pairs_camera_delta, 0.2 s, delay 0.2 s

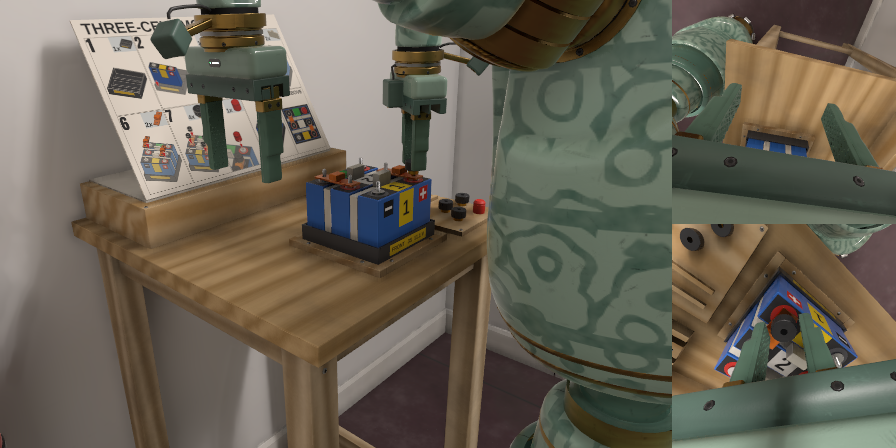R 114 -95 797, 2 93 36, 19 35 -91, 30. L -100 -65 593, 3 93 36, -74 -22 63, 80. Base. Camera 336, -2 -93 -36

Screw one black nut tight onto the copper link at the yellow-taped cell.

R: position x=+0 y=+0 z=+0 rotation rx=-1.0 ry=-48.5 rz=-19.0 | L: position x=+0 y=+0 z=+0 | base forward=+0 left=+0 turn_left=+0.0
